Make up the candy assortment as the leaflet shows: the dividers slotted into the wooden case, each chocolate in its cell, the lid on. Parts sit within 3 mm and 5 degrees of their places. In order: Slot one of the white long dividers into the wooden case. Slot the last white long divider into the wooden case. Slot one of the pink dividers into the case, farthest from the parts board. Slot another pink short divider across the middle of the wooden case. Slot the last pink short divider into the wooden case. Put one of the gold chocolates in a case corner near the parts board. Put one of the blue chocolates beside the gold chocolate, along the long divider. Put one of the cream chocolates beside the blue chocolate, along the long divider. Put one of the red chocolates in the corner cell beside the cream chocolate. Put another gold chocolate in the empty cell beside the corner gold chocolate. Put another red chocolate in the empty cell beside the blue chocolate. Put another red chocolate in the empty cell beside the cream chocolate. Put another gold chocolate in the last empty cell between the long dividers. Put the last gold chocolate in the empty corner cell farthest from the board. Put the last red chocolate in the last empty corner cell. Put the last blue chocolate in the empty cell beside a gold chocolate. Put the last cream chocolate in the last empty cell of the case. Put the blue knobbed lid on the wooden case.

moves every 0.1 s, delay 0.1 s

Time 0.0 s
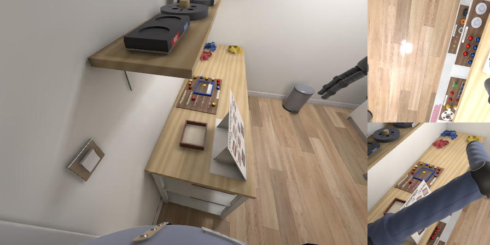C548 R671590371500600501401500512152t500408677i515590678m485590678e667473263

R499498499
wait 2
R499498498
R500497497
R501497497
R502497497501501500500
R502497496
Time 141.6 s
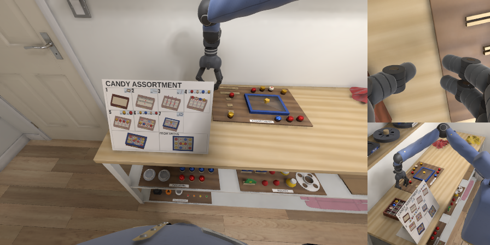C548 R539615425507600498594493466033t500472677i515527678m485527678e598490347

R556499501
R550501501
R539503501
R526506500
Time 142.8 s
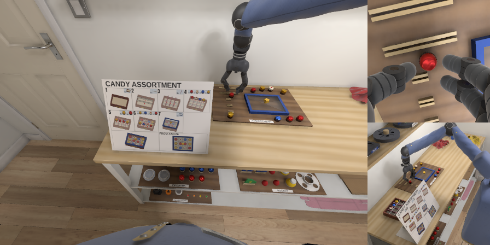C548 R571620425508600498593492465033t500472677i515527678m485527678e619495340

hold
R498498500
hold
hold
hold
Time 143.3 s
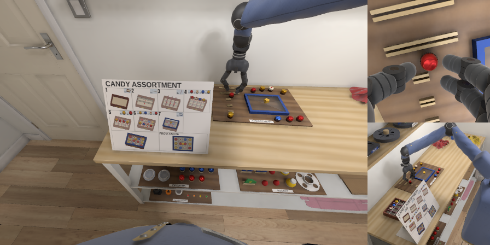C548 R571620426508600498593492465033t500472677i515527678m485527678e619495340

R500504499
R500510499
R499513499
R499513499
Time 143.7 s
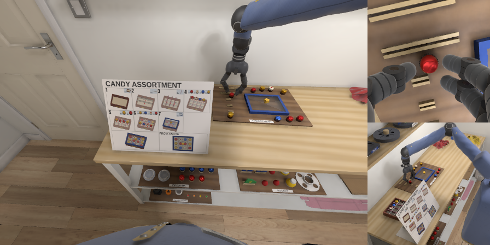C548 R571623426508600497593492465033t500472677i515527678m485527678e619497341

R499511499
R499507499
R499503499
R499501499
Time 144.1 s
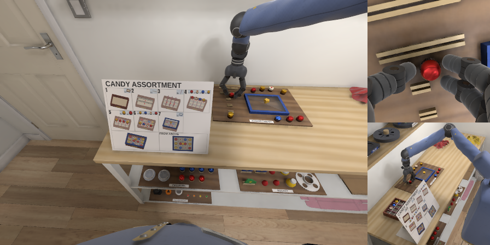C548 R571628425508600498593492465033t500472677i515527678m485527678e619500342

hold
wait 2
Rt500505500i500495500m500494500
hold
Rt500505500i500495500m500494500
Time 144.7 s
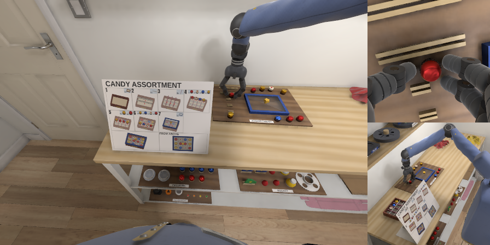C548 R571628426508600498593492465031t500473677i515526678m485526678e619500342

Rt500505500i500495500m500494500
Rt500505500i500495500m500494500
Rt500499500i500499500m500498500
Rt500503499i500498499m500497499
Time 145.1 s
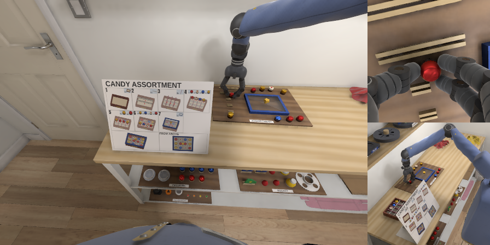C548 R571628426508600498593492465020t500478677i515521678m485520679e619500342

Rt500507497i500496498m500495497
Rt500510496i500494498m500493497
hold
R499493499t500509497i500494498
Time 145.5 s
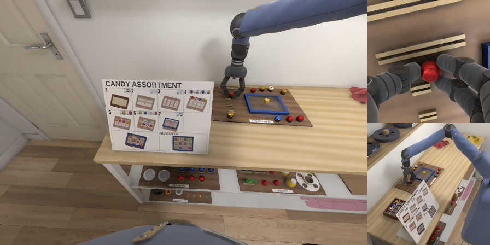C548 R571628426508600498593492465018t500479676i515520678m485519678e619500342

R499485499
R496476499500504500500
R490469499500512500500m500493498
R478470499500520500500
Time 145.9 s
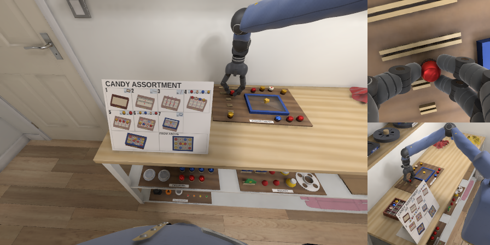C548 R571623425508600497592492463017t500479676i515519678m485519678e619498341

R462479499500527499500
R451489499499531499500e471506517
R446495498499533500500e465499516
R446497498500533500500e467502515
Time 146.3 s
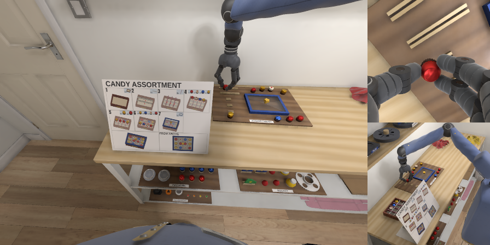C548 R556614425506600495572492431017t500479676i515519678m485519678e612496344

R448498498500532500500e468503514
R448500497500533500500e468504513
R447498498501533500500e471508513
R446499498500533500500e471509512
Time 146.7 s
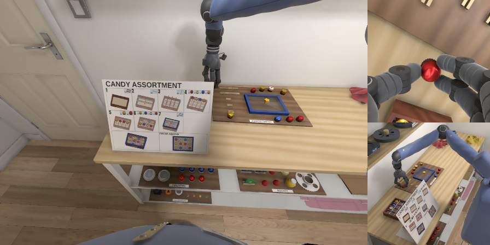C548 R534614425503600492530491405017t500479676i515519678m485519678e597496350

R448499498500532500500e470507511
R446499497500532500500e472511511
R447498498501533500500e470509510
R447499498501533500500e469506508
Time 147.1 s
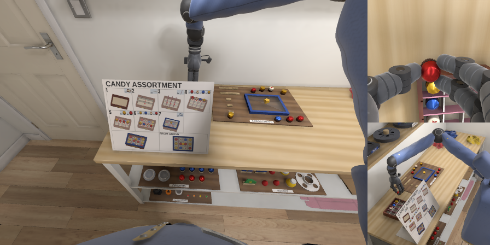C548 R510614424499600491481491402017t500479676i515519678m485519678e585499354

R447499497501533501500e471511509
R447499497500533501500e472516510
R447499498500533501500e466509507
R451499498501530500500e467507505
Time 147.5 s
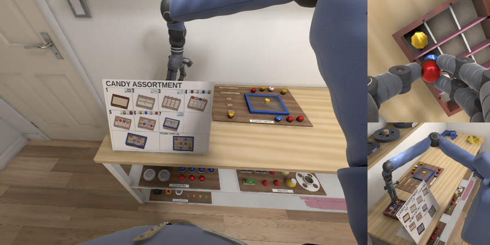C548 R487614424495600493436492423017t500479676i515519678m485519678e572502358

R458502497501525500500e473513506
R469505498500520500500
R480508499500515500500
R489509499501510501500
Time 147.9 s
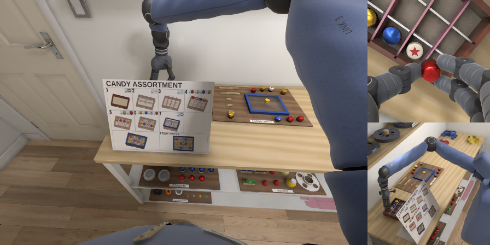C548 R470615423493600496412492453017t500480676i515519678m485519678e560505360

R495507498501506501500
R499503499
hold
R500499499500500500500
